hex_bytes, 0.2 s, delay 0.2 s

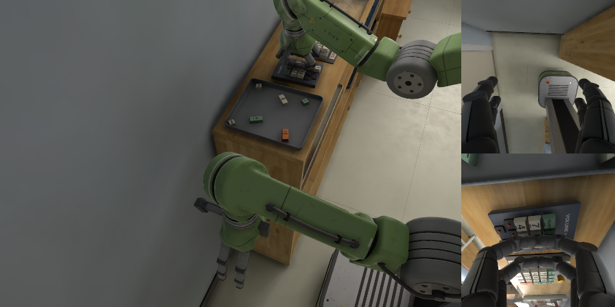R 134 716 803, 14 95 26, -87 0 48, 0, tips 18 -7 127, 18 6 127, -18 6 128, -18 -6 128. L -33 687 248, 0 100 0, 43 0 90, 126, tips 18 74 147, 18 -74 147, -18 -74 147, -18 74 147. Base. Camera 749, -8 82 56, 100 9 0

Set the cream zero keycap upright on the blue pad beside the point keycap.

8017F57EF800800800FA68007E581180082E81C80083381F8007CD81A7F98017FC800800800000800800800800800800800800800800800800800800800
